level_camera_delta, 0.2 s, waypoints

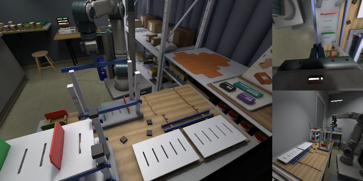R -208 291 568, -1 100 -3, 35 -2 -94, 5. Base. Camera 1420, -1 63 78, 100 1 0

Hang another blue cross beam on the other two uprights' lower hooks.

R520610510503499498495 B500500500
